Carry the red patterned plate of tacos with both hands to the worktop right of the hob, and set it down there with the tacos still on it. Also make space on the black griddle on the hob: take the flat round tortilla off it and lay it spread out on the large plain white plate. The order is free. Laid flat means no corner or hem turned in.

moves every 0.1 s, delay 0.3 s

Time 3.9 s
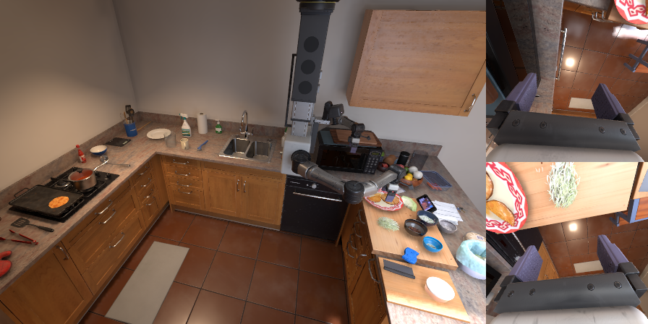C532 R724748545500600500475500403094e651713511 L715738674500600500475500403094e697705753

hold
R500498500 L500498500
R500494500e500494500 L500494500e500494500
R500488500e500487500 L500488500e500487500
R501482500e500482500 L500482500e500482500
R500478500e500479500 L500478500e500479500
R500474500e500477500 L500474500e500477500
R500474500e500476500 L500474500e500477500
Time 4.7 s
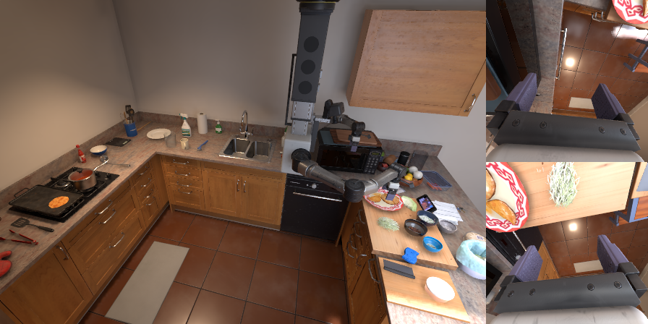C532 R724744545500600500475500403094e651710511 L715734674500600500475500403094e697702753

R500478500e500478500 L500478500e500478500
R500479500e500479500 L500479500e500478500
R500478500e500478500 L500478500e500478500
R500478500e500478500 L500478500e500478500
R500478500e500478500 L500478500e500478500
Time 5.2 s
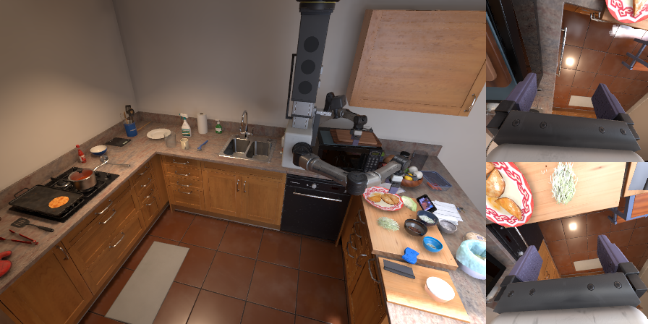C532 R724731545500600500475500403094e651698511 L715720674500600500475500403094e697689753

R500479500e500478500 L500479500e500478500
R500478500e500478500 L501479500e500478500
R500479500e500479500 L500479500e500479500
R500480500e500479500 L500479500e500480500
R500481500e500480500 L500480500e500480500
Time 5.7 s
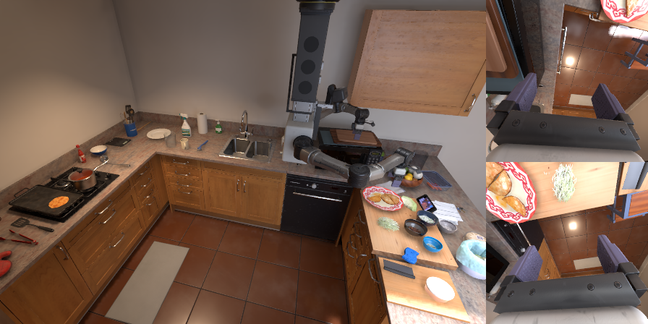C532 R725719545500600500475500403094e651686511 L715708674500600500475500403094e697677753

R500480500e500480500 L500480500e500480500
R500482500e500481500 L500483500e500481500
R500487500e500484500 L500488500e500484501
R500494500e500491500 L500494500e500491501
hold
